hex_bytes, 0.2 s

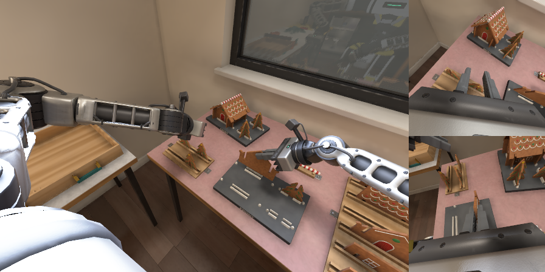R 192 440 384, -58 64 50, 65 -1 76, 5. L -27 405 487, 29 67 69, 92 0 -39, 28. Base. Camera 566, 0 68 74, 100 0 0

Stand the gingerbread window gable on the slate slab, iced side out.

7B87FA84580C8017F8FFF800800800800800800BDB800800800
